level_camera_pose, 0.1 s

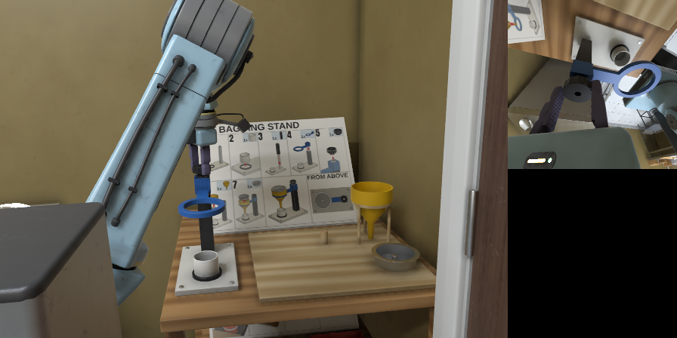R -113 199 862, -1 100 0, 54 0 -84, 43. Base. Camera 1258, -1 23 97, 100 5 0
R472550465499600500554500416043 B500500500

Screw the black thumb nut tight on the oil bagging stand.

R472550465499600499555500416028
